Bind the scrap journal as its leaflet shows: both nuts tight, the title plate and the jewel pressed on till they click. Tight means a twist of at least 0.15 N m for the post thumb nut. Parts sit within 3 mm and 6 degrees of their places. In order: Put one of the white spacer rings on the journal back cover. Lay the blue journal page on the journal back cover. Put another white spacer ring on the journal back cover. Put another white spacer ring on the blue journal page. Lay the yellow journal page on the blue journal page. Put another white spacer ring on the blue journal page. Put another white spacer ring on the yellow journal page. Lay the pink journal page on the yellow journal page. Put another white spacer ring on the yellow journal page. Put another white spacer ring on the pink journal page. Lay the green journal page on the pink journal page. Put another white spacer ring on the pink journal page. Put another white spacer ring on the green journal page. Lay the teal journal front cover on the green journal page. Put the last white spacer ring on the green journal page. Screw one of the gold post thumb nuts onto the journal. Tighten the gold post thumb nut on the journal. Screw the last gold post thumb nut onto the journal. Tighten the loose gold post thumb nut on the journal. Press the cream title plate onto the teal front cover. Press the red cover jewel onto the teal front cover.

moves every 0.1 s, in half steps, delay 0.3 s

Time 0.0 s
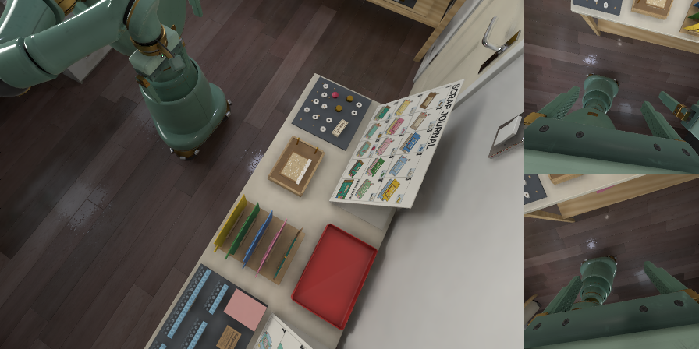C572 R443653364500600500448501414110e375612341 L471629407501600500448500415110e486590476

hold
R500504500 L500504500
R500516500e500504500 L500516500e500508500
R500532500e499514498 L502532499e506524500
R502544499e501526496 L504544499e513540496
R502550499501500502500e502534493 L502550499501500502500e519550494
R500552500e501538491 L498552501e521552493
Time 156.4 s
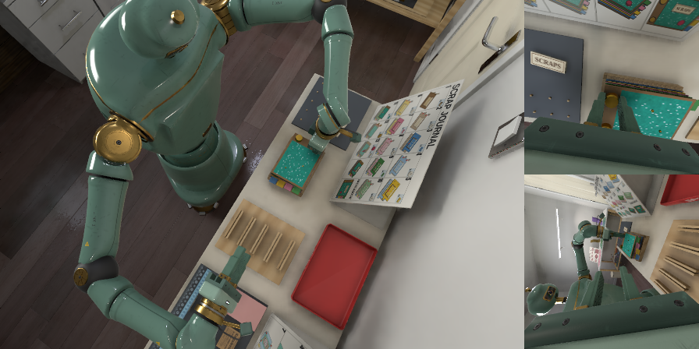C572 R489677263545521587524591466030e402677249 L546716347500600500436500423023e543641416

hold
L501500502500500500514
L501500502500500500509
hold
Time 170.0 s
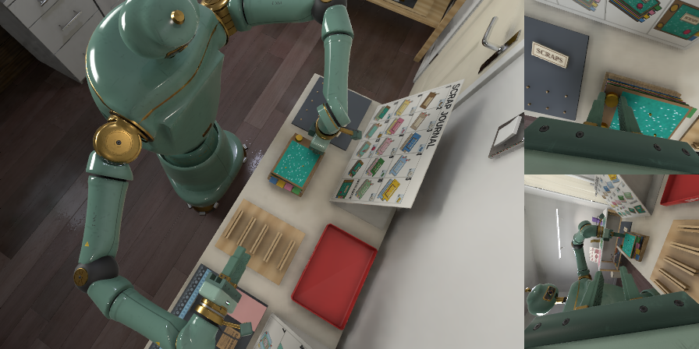C572 R489677262545521587524591466030e402677249 L546716347500600501445501417024e543641415

hold
L500498500500500500500
hold
hold
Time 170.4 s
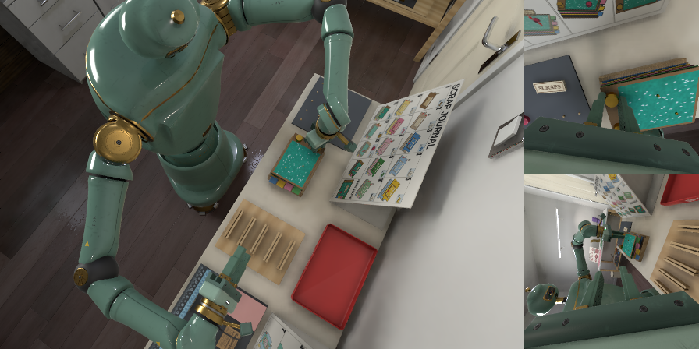C572 R489677263544521587524591466030e402677249 L546716347500600500417500444024e542641415

L500498500500498500515
L500498500500498500509
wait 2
L499500503500492500500
L499500503500452500500e498494501
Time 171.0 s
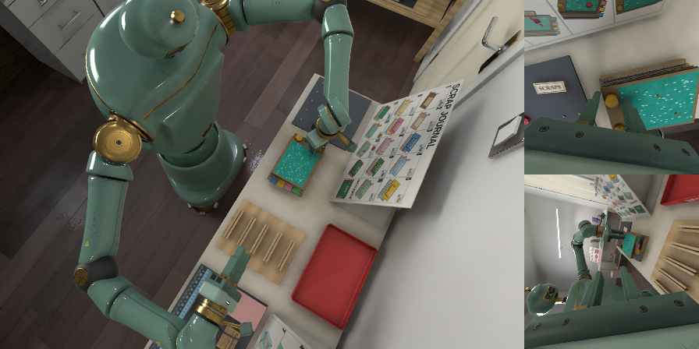C572 R489677263544521587524591466030e402677249 L546716346500600501417500444035e542641415

L498498501500410500500
L498498501501392497500
L500500500501388497500
L498500501500388500500
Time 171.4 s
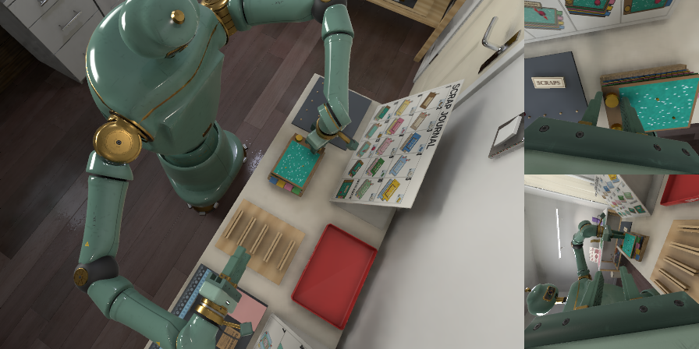C572 R489677263544521587524591466030e402677249 L546716347499600501427500431033e542640415

L499498503500388500500
L501498502499386498500
L500498500499386498500
L498500501500388500500
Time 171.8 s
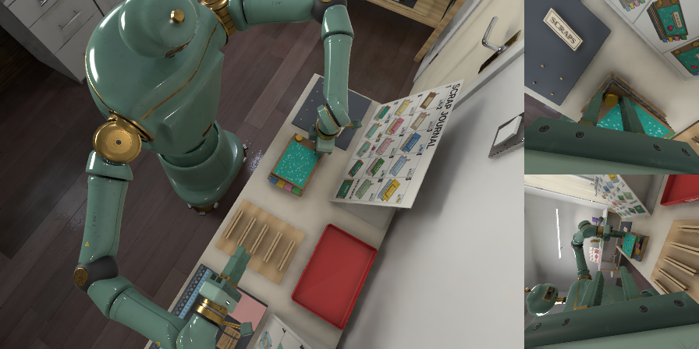C572 R489677263544521587524591466030e402677249 L546716347500600501503501400033e543641415

L498500501500388500500
L500500500500388500500
L500500500502388499500
L499498503501388497500
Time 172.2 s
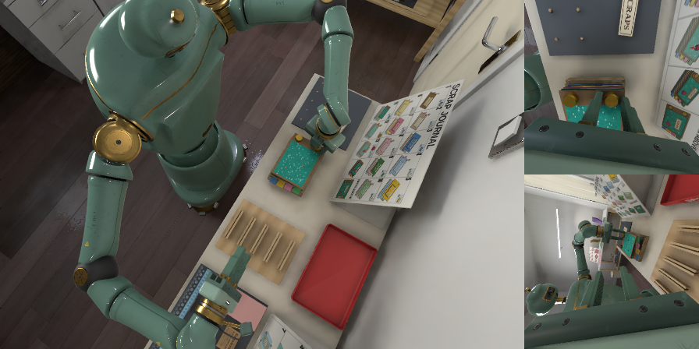C572 R489677263544521587524591466030e402677249 L546716347500600501579501438033e543643416

L498498501499396498467
L498500501500436500500
hold
L500500500500498500500
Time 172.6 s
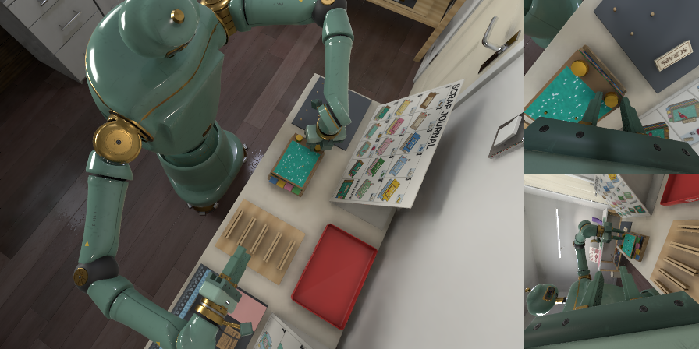C572 R489677263544521587524591466030e402677249 L546716347500600501598500520033e544645416

L500500500500506500500
L500500500500538500500
L500500500500572500500
L500500500498584501500
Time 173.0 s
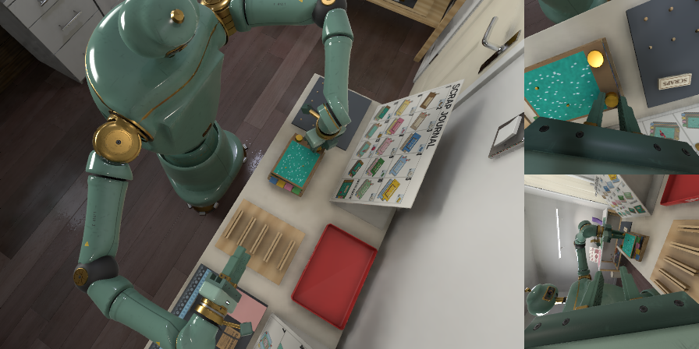C572 R489677263544521587524591466030e402677249 L546716347500600501588500547024e544645417

L500500500498586501500
L500500500500586500500
L500500500500588500500
L500500500498588501500
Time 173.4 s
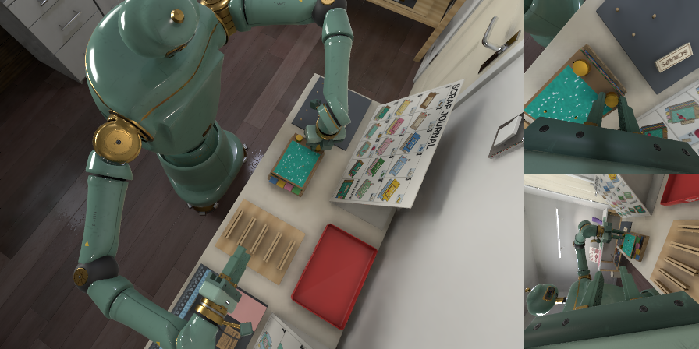C572 R489677263544521587524591466030e402677249 L546716347500600501600500504024e544644416

L500500500498584501500
L500500500500562500500
L500500500500540500500
L500500500500520500500
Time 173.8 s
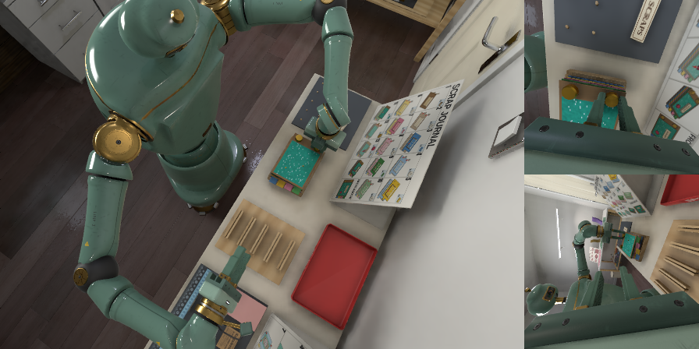C572 R489677263544521587524591466030e402677249 L546716347500600500580500440024e543643416

hold
hold
L500500500500512500500
L500500500500522500500
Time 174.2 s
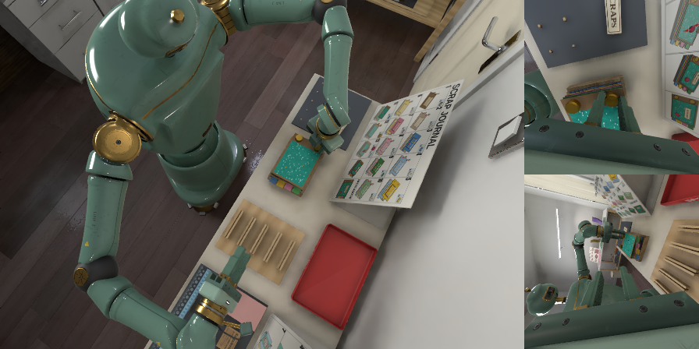C572 R489677263544521587524591466030e402677249 L546716347500600501556501417024e543642416

L500500500500516500500
hold
hold
L501500502500514500500
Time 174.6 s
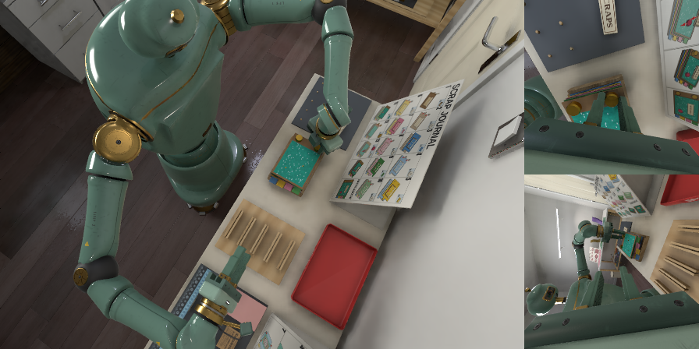C572 R489677263544521587524591466030e402677249 L546716347500600501549501413024e543642416

L501500502500524500500
L500500500500516500500
hold
hold
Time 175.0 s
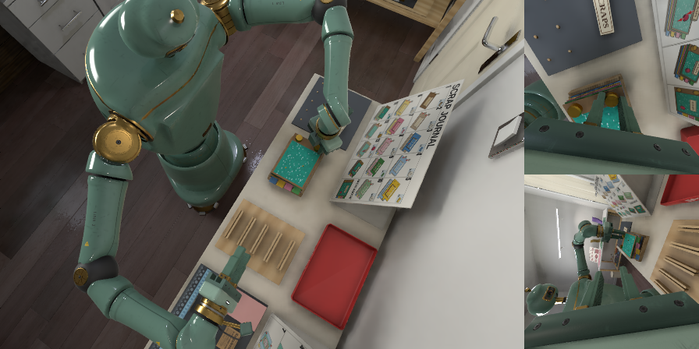C572 R489677263544521587524591466030e402677249 L546716347500600501544501410024e543642416

L498500501498550501500
L498500501498598501500
L500498500500610500500
L500498500500604500500
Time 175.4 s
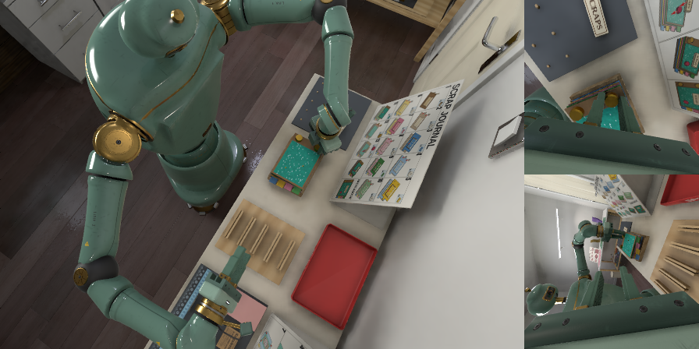C572 R489677263544521587524591466030e402677249 L546716347500600501538501407024e543642415

L500498500500566500500
L499498503500524500500
hold
hold
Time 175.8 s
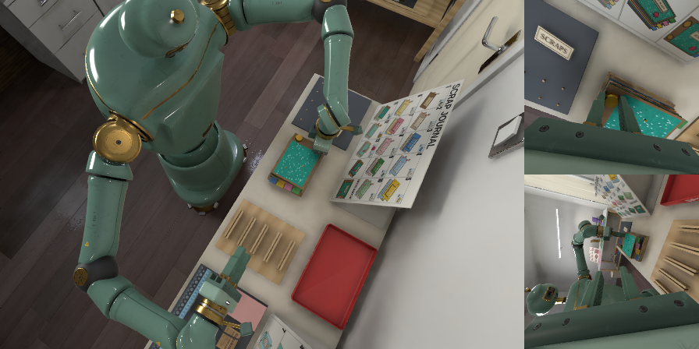C572 R489677263544521587524591466030e402677249 L546716347500600500462500407025e543641415

L499498503500500500514
L498498501500500500508
hold
hold
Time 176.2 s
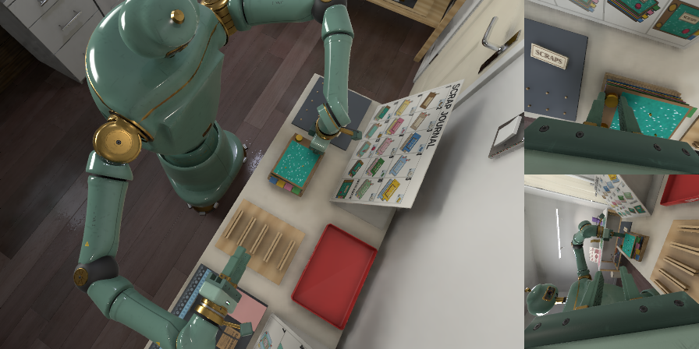C572 R489677262544521587524591466030e402677249 L546716346500600500453500412024e543641415

L501496502
L501480502
L504464505500492500500
L524470528500456500505
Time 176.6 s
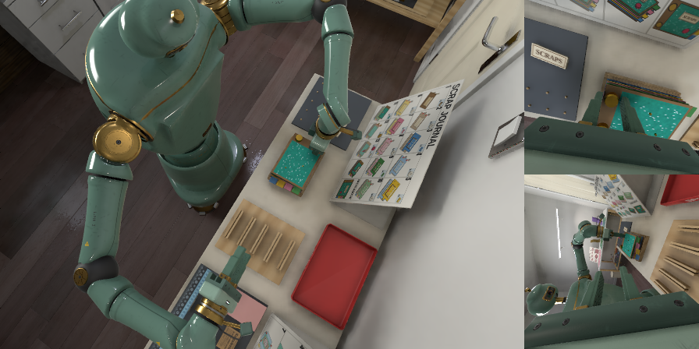C572 R489677263544521587524591466030e402677249 L546716347500600500453500412032e543641415

L549492556500416500500
L562520569500398500496
L564542570502394499500
L564554568502394499500
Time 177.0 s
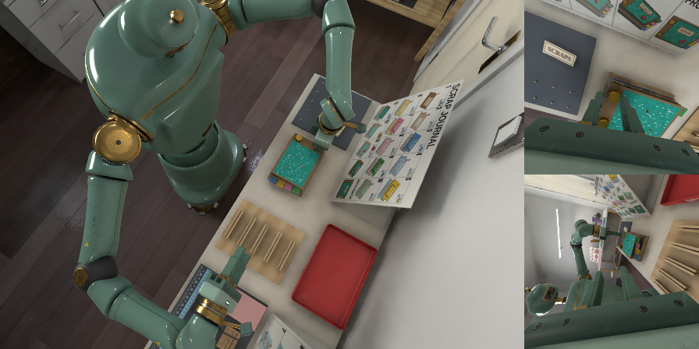C572 R489677262545521587524591466030e402677249 L548710349500600500467500406037e542638419

L560552563499400498500
L547540550499422498500
L530526535500448500500
L514514519502472499500
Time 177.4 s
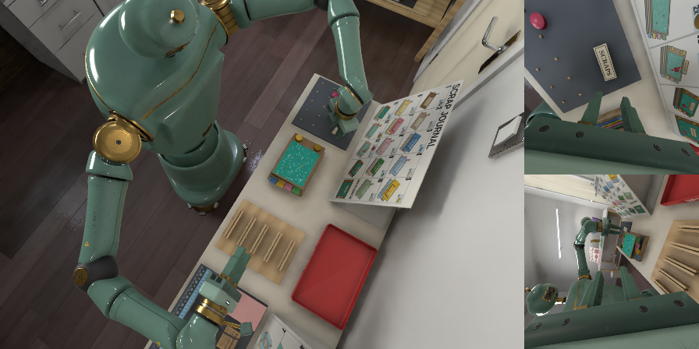C572 R489677262545521587524591466030e402677249 L562719364499600501545501411034e545644431

hold
hold
hold
hold
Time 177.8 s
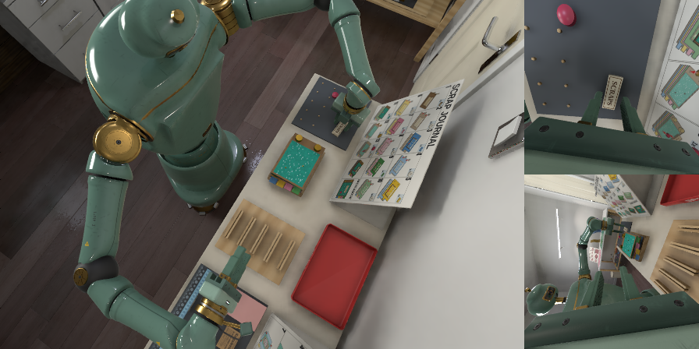C572 R489677263545521587524591466030e402677249 L570725373499600501579501438033e546649437

L501510502
L501522502497500499500e502508499
L498526501e502508499
L498520501
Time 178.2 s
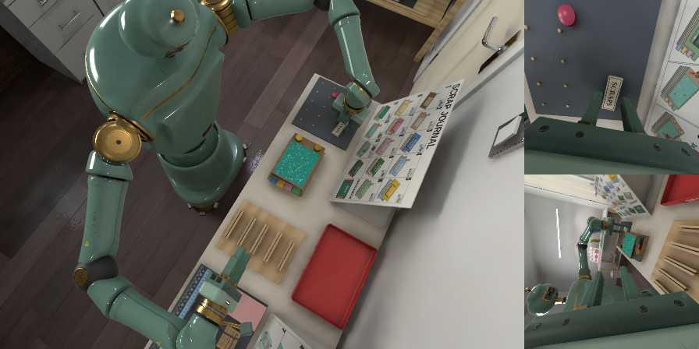C572 R489677263544521587524591466030e402677249 L570726373500600501579501438033e546649437

L499512503
hold
L500498500
L500498500500500500482
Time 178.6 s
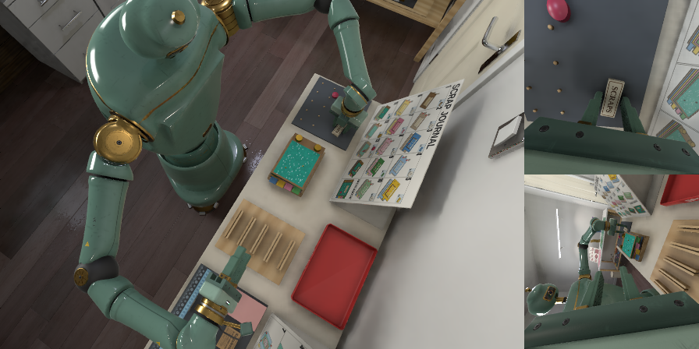C572 R489677263544521587524591466030e402677249 L570731373500600500579500439033e546651436

hold
hold
hold
hold
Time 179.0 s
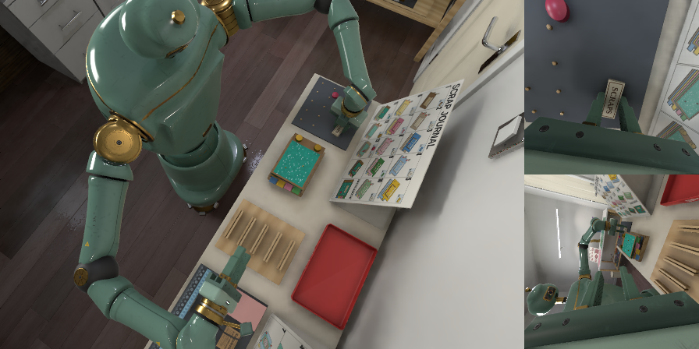C572 R489677263544521587524591466030e402677249 L570731373500600500579500439026e546651436

hold
L498482501
L497464497
L484446482500498500500
L466432465500496500500
L450432447502494499500
L439440433503492501500
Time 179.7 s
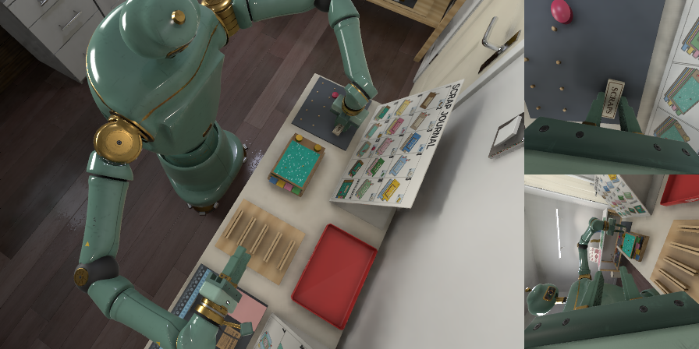C572 R489677263544521587524591466030e402677249 L570727373500600500579500438026e546649437

L433458427501492502500
L432472423498492501500
L428486420498492501500
L427498420500494500500
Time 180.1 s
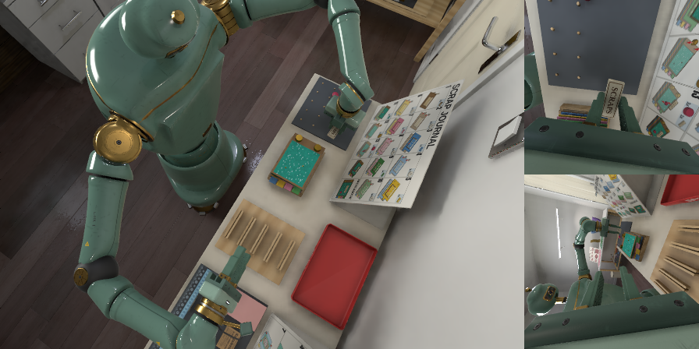C572 R489677263544521587524591466030e402677249 L560713361500600501582500442026e544642429

L430506424500494500500
L436510430498494501500
L452512448498496501500
L471510467498498501500
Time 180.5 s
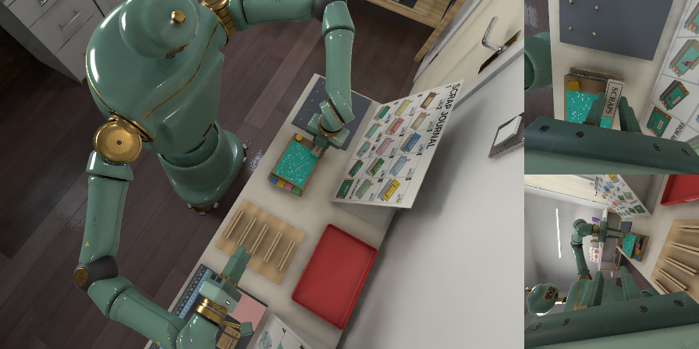C572 R489677263544521587524591466030e402677249 L544710343500600501585500447026e542640413

L487506485
hold
hold
hold
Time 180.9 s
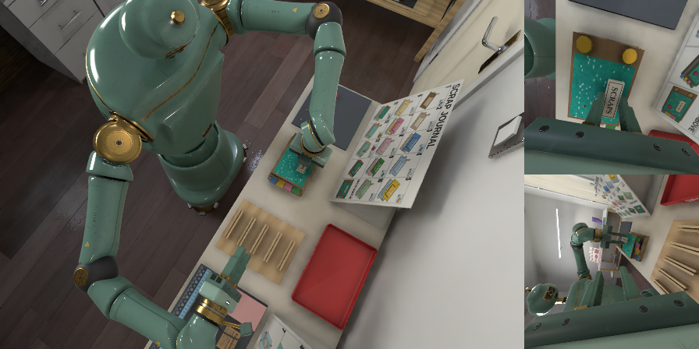C572 R489677263544521587524591466030e402677249 L534712331500600500587500450026e539642401

L501506502
L499514503
L499514503
L501512502
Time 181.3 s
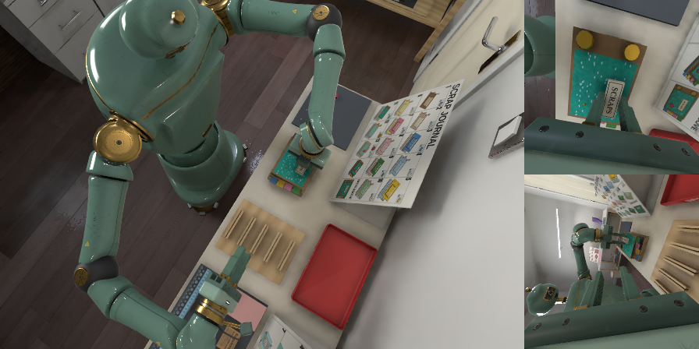C572 R489677263544521587524591466030e402677249 L533713331500600500587500450026e539642401

L501512502
L498510501
L498508501
L501506502
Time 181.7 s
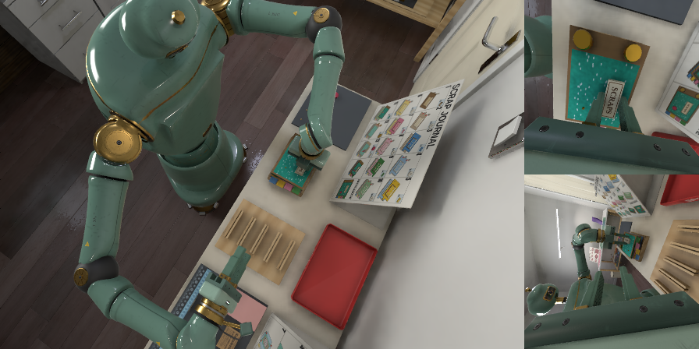C572 R489677263544521587524591466030e402677249 L533716331500600500587500450026e539644401

L501506502502500499500
hold
hold
L501500502
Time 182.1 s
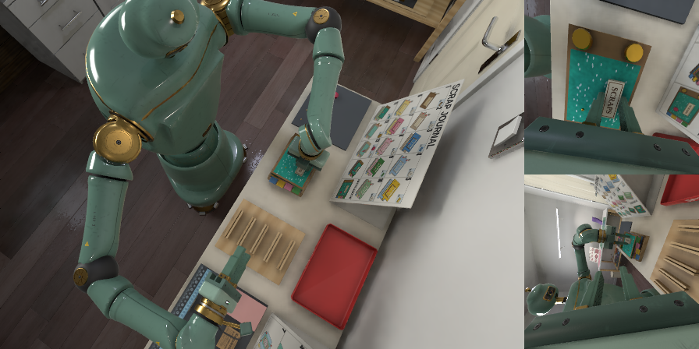C572 R489677263545521587524591466030e402677249 L533716331500600500587500450026e539645401

L501494502
hold
hold
L498494501
hold
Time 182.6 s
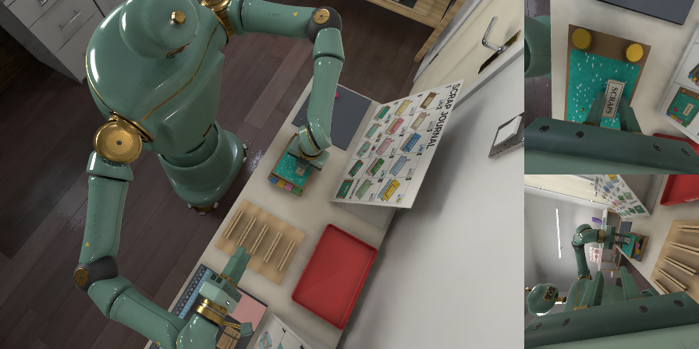C572 R489677262544521587524591466030e402677249 L533716331500600500587500450026e539644401

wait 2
L498498501500500500514
L500500500500500500507
hold
L499498503
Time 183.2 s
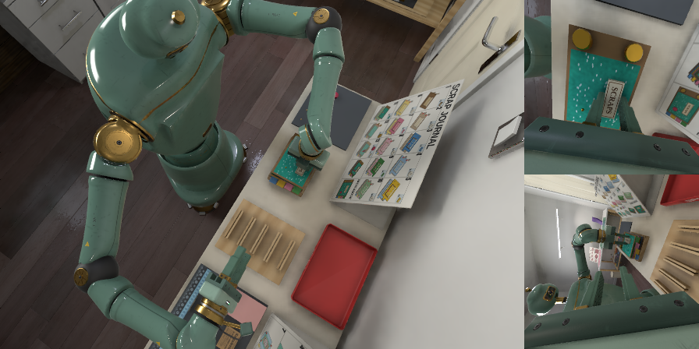C572 R489677263544521587524591466030e402677249 L533716331500600500587500450026e539644401

L499484503
L501470508
L515468535
L531476566
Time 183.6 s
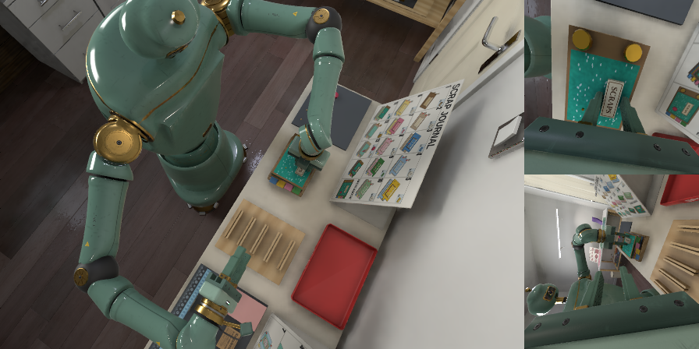C572 R489677263544521587524591466030e402677249 L533716331500600500587500450033e539644401

L540488588
L545494597
L547502601
L547508601
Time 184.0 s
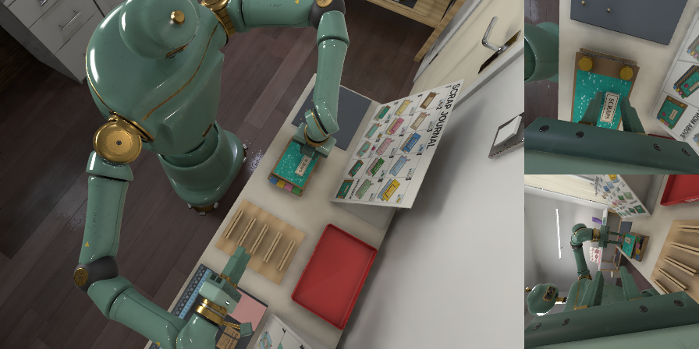C572 R489677263544521587524591466030e402677249 L538710341500600500587500450033e541640409

L546516599
L546520599502498499500
L546524599e491510585
L546524599e486510582
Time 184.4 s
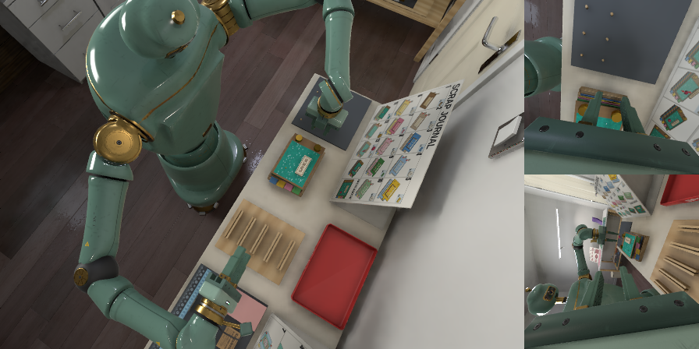C572 R489677263545521587524591466030e402677249 L548711363500600500587500450033e544640431

L544524599e483516579
L543526597e480518576
L544528593
L539532584
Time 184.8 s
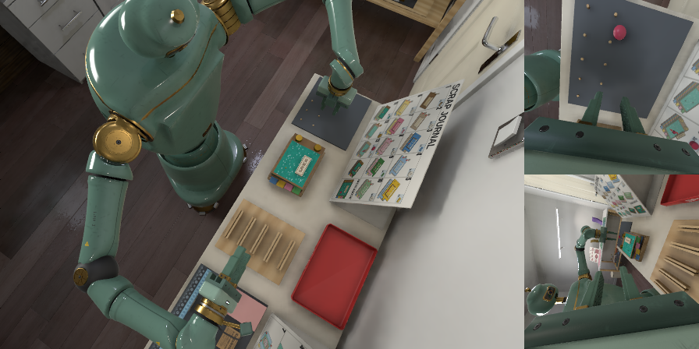C572 R489677263545521587524591466030e402677249 L558716385500600500587500451033e542642450

L530528562
L517520539
L508510518
L502502506
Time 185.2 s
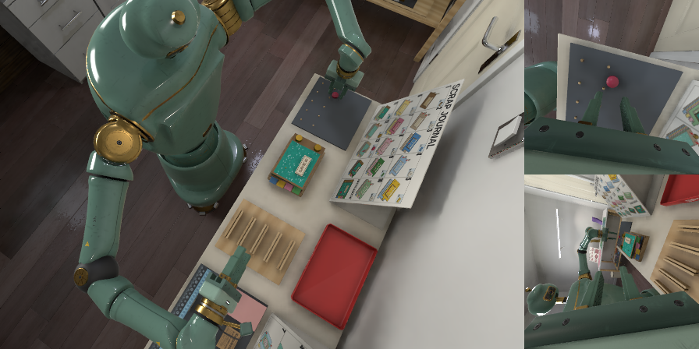C572 R489676263545521587524591466030e402677249 L567723404500600500587500451033e537647465

L498498501500500500500
L498498501
L500500500
L498508501
L496518499
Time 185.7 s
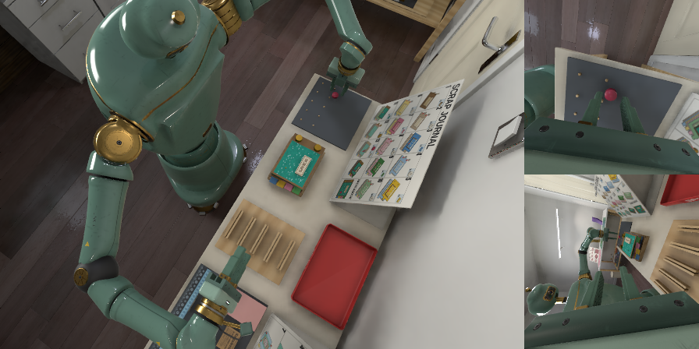C572 R489677263544521587524591466030e402677249 L568725407500600500587500451033e536649468

L497526499
L500528500
L498516501
L498504501
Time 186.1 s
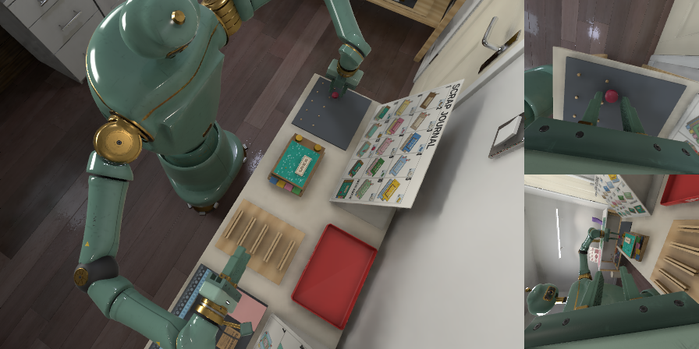C572 R489677263544521587524591466030e402677249 L568728407500600500587500451033e536650468

hold
L500500500500500500480
hold
L498498501
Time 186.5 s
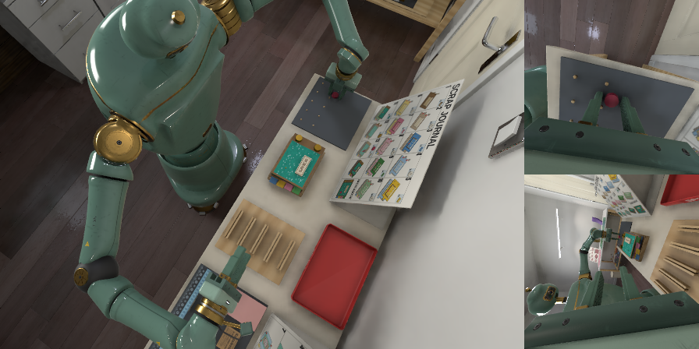C572 R489677263544521587524591466030e402677249 L568731407500600500587500451033e537651467

hold
hold
hold
L497476499
